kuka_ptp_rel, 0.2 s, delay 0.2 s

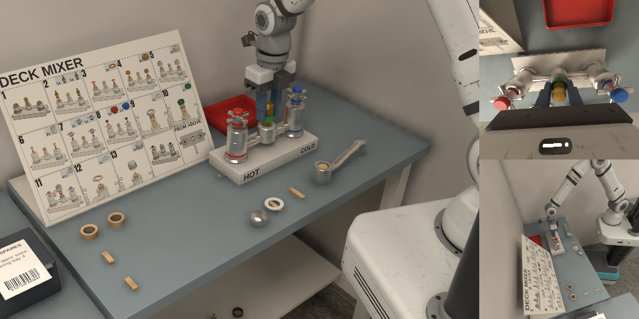R joints -23 36 104 0 41 -1, 551 207 116, -1 0 -100, 39 -92 0, 30. Torso joints 521. Camera -453 610 725, 78 -27 -57, -29 -95 4

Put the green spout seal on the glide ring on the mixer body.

PTP_REL {A1 0.00, A2 0.28, A3 -0.12, A4 0.00, A5 -0.13, A6 0.00}
GRIP(25.7)
